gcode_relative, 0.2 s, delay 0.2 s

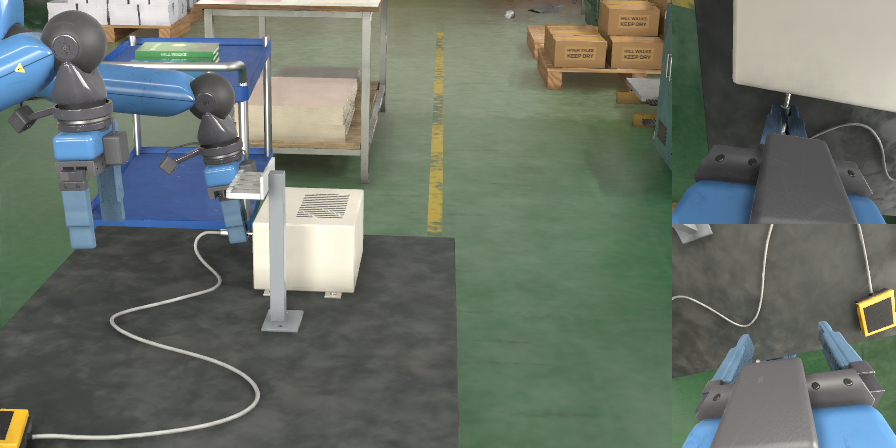R 446 -182 182, 7 0 -100, 0 -100 0, 94. L 521 231 37, 18 1 -98, 6 -100 0, 12. Camera 932 -1429 614, -14 94 -31, 99 15 0

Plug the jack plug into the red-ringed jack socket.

T2 G91 G1 X1.8 Y0.0 Z-0.4 A0.0 B0.0 C0.0 S0.0
